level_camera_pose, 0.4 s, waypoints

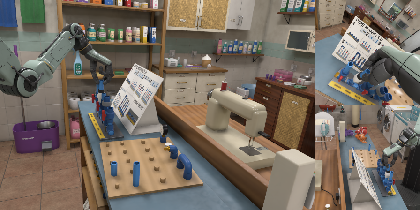R -262 287 1178, 0 100 4, 91 -2 41, 11, tips 20 40 149, 31 68 150, 8 71 149, -13 51 67. Camera 500, 2 32 95, 100 -6 0
R435572545500600504591498541011t500500500i500500500m500500500r500500500

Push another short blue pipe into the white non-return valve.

R434576545500600504591498541000t503513497i498492497m500494498
